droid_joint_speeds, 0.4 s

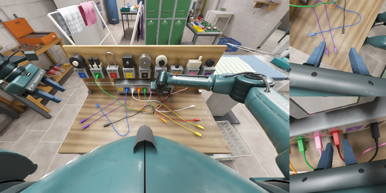R joints 77 24 -99 85 50 -64 72, 583 -89 95, 49 0 -87, 2 -100 1, 23. L joints 24 91 -18 112 115 -79 -54, 379 355 281, 13 -44 -89, -96 -27 -1, 54. Torso joints 452. Base. Head 0 49. Camera 108 0 577, 66 0 -75, 0 -100 0

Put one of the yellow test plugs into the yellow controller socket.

[0.19, 0.42, 0.01, 0.55, 0.24, -0.01, -0.35, 0.79, -0.15, 0.13, -0.22, 0.41, -0.28, 0.73, 0.73, 0.79, -0.001, 0.000, 0.000, 0.000, 0.00, 0.00]
